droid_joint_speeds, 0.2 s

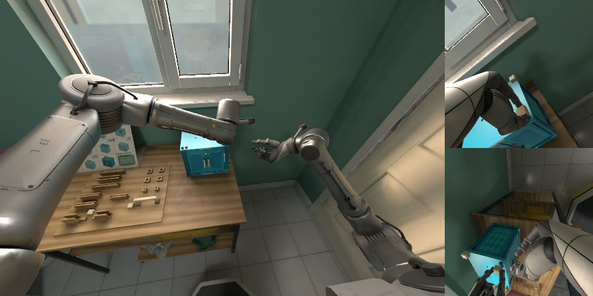R joints 16 40 -5 126 68 -77 165, 614 -215 255, 56 83 -3, -2 -3 -100, 7, tips 16 33 134, 17 68 136, 7 47 80, -11 43 71. L joints 96 24 -97 95 55 -70 105, 688 -99 248, 3 0 -100, -100 -2 -3, 7, tips 16 -34 134, 17 -66 135, 7 -48 68, -11 -46 60. Torso joints 751. Base. Head -7 42. Camera 139 -12 696, 73 -9 -68, -12 -99 0

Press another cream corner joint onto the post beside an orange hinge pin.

[0.00, 0.00, 0.00, 0.00, 0.00, 0.00, 0.00, 0.93, 0.000, 0.000, 0.000, 0.000, 0.000, 0.000, 0.000, 0.000, 0.000, 0.000, 0.000, 0.000, -0.01, 0.03, 0.00, 0.03, -0.01, 0.00, 0.00, 1.00, 0.000, 0.000, -0.005, 0.000, 0.000, 0.000, 0.000, 0.000, 0.000, 0.000, 0.000, 0.000, 0.000, 0.000, 0.000, 0.00, 0.00, 0.00]
